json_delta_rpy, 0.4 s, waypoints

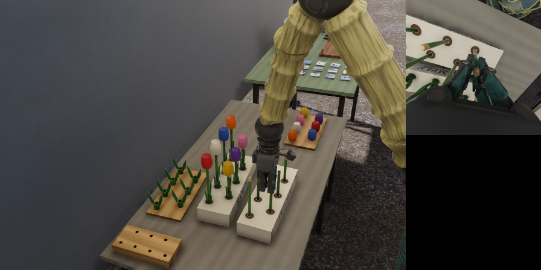R 424 -480 169, 0 0 -100, 41 91 0, 8. Base. Camera 619 574 1043, 1 -85 -53, -100 3 -5

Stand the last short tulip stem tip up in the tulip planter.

{"arm": {"position": {"x": -0.6, "y": 0.2, "z": -10.4}, "rotation": {"roll": -0.1, "pitch": -0.1, "yaw": 0.0}, "grip": 0.00}}
